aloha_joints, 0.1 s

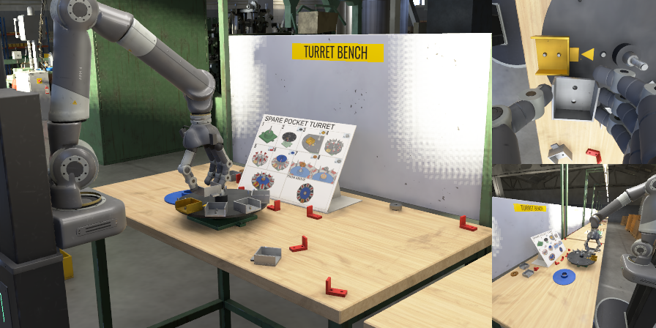R joints 22 0 11 129 -16 59 -24, 425 -74 1005, 1 -1 -100, 100 -4 1, 55, tips 0 -38 175, 30 32 177, 0 40 178, -30 39 178. Torso joints 725. Base. Camera -564 -1423 1450, 63 74 -23, 76 -65 -3
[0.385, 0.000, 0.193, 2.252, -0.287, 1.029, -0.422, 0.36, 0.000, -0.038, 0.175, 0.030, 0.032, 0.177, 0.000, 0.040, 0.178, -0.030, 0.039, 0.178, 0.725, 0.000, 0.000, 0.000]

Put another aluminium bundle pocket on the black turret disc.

[0.306, 0.008, 0.260, 2.235, -0.290, 1.040, -0.305, 0.26, 0.000, -0.028, 0.174, 0.030, 0.032, 0.177, 0.000, 0.031, 0.177, -0.030, 0.031, 0.177, 0.725, 0.000, 0.000, 0.001]
